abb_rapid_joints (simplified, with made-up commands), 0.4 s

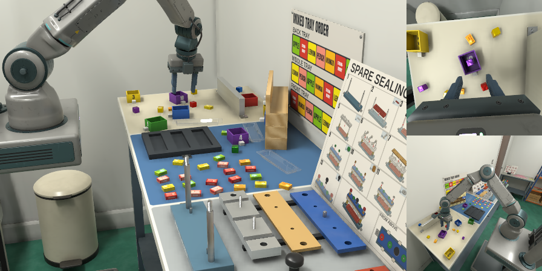R joints 9 48 47 101 -29 43 -44, 522 264 57, -6 22 -97, 100 4 -6, 55. Torso joints 505. Base. Camera 206 -1472 558, 20 91 -36, 97 -22 -3
MoveAbsJ [8.6,47.8,46.8,100.8,-29.3,43.4,-43.8], v10, fine, tool0;
g_MoveTo 54.7;
Set_torso [504.9];
Set_base [0.0,0.0,0.0];

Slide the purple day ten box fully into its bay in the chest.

MoveAbsJ [14.3,51.0,52.9,101.4,-33.1,44.2,-57.8], v80, fine, tool0;
